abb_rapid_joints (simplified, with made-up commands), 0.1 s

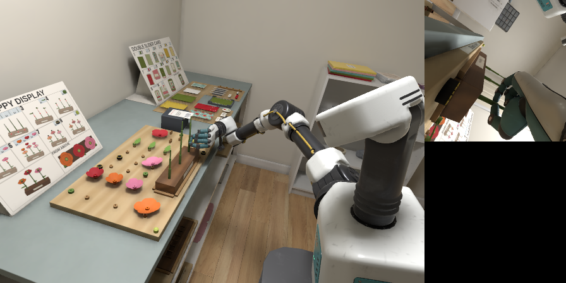R joints -50 117 65 48 97 -40, 555 -448 110, 86 50 -4, -50 86 8, 0, tips 17 36 106, 20 55 108, 7 45 63, -10 43 56, -21 39 54. Torso joints 178. Base. Camera 278 400 618, 18 -85 -49, -96 -27 11
MoveAbsJ [-50.0,117.3,64.6,47.7,97.4,-40.2], v10, fine, tool0;
g_MoveTo 0.0;
Set_thumb [17.1,36.4,105.8];
Set_index [19.8,54.9,108.2];
Set_middle [6.7,44.7,62.6];
Set_ring [-10.1,43.4,55.9];
Set_little [-21.4,38.5,53.9];
Set_torso [178.5];
Set_base [0.0,0.0,0.0];

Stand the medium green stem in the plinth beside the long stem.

g_MoveTo 3.2;
Set_thumb [17.2,32.4,106.8];
Set_index [19.9,59.0,108.2];
Set_middle [6.7,44.8,62.5];
Set_ring [-10.2,43.6,55.5];
Set_little [-21.2,39.8,53.2];
Set_base [0.0,0.1,0.0];
